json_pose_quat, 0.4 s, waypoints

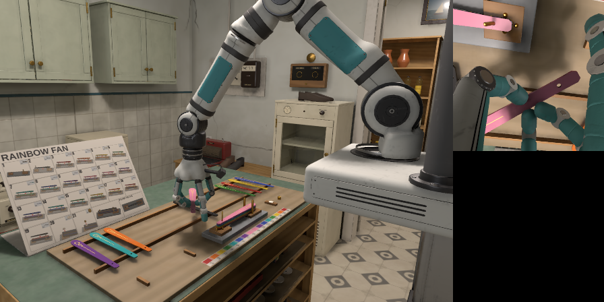R 548 125 107, 0 0 -100, 71 70 0, 14, tips 0 -15 132, 93 -30 143, 8 12 132, -8 12 132, -93 -30 143. Base. Camera -70 803 480, 58 -79 -21, -81 -59 2
{"arm": {"position": [0.548, 0.125, 0.107], "rotation": [0.001, 0.387, 0.922, 0.001], "gripper": 0.014, "thumb": [0.000, -0.015, 0.132], "index": [0.093, -0.030, 0.143], "middle": [0.008, 0.012, 0.132], "ring": [-0.008, 0.012, 0.132], "little": [-0.093, -0.030, 0.143]}, "base": [0.000, 0.000, 0.000]}

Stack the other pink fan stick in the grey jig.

{"arm": {"position": [0.494, 0.048, 0.107], "rotation": [0.000, 0.634, 0.774, -0.002], "gripper": 0.010, "thumb": [0.000, -0.013, 0.131], "index": [0.094, -0.030, 0.143], "middle": [0.008, 0.011, 0.131], "ring": [-0.009, 0.010, 0.132], "little": [-0.094, -0.030, 0.143]}}
